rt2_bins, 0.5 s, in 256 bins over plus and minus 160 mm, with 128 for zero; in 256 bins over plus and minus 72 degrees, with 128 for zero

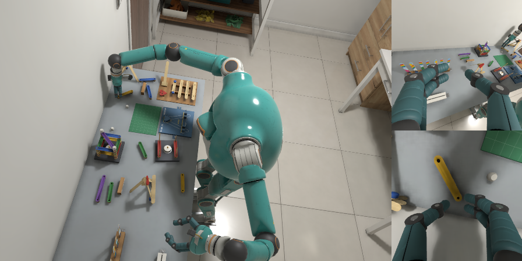R 613 -328 50, 0 0 -100, -20 98 -1, 26, tips 0 -22 145, 12 22 146, -12 21 146. L 296 534 371, 73 -41 -54, -40 -90 15, 30, tips 0 24 146, 12 -23 147, -12 -23 147. Base. Camera 370 858 1421, -12 -57 -81, -99 1 14

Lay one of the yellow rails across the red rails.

0 127 127 104 128 128 129 206 128 128 129 128 128 128 128 128 129 128 128 128 128 128 128 195 128 128 128 128 128 128 128 128 128 128 128 128
